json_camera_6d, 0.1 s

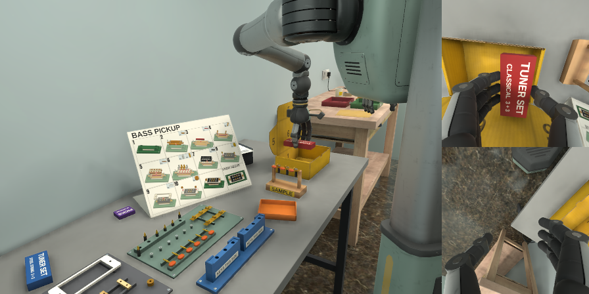R 653 -160 1262, 4 95 31, -100 6 -7, 79, tips 0 -49 145, 23 48 147, 0 48 147, -23 48 147. L 321 -22 1267, 6 95 32, -59 29 -75, 46, tips 0 33 145, 23 -31 147, 0 -31 147, -23 -31 146. Base. Camera 516, -4 -95 -31
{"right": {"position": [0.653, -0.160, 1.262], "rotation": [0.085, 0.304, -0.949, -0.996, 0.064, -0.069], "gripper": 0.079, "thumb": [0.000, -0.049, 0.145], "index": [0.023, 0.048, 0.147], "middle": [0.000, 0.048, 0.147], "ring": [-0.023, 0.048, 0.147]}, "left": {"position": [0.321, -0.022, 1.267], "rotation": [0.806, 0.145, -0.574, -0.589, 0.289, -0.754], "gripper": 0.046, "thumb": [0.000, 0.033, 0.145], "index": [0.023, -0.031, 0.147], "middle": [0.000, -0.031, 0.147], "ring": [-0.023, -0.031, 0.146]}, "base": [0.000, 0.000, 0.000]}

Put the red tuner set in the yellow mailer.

{"right": {"position": [0.653, -0.160, 1.262], "rotation": [0.085, 0.303, -0.949, -0.996, 0.065, -0.069], "gripper": 0.080, "thumb": [0.000, -0.050, 0.145], "index": [0.023, 0.048, 0.147], "middle": [0.000, 0.048, 0.147], "ring": [-0.023, 0.048, 0.146]}, "left": {"position": [0.342, -0.022, 1.305], "rotation": [0.801, 0.156, -0.578, -0.596, 0.294, -0.747], "gripper": 0.032, "thumb": [0.000, 0.024, 0.143], "index": [0.023, -0.026, 0.146], "middle": [0.000, -0.026, 0.146], "ring": [-0.023, -0.026, 0.146]}, "base": [0.000, 0.000, 0.000]}
